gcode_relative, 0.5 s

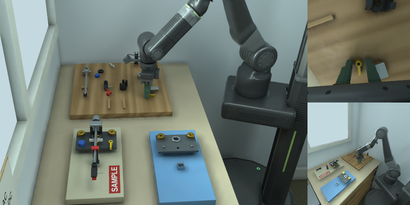R 479 201 42, -1 -1 -100, 13 -99 1, 28. Base. Camera 162 1512 888, 18 -81 -55, -97 -24 4

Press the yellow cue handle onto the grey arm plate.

G91 G1 X-0.2 Y0.2 Z-3.0 A0.1 B-0.3 C0.0 S0.2
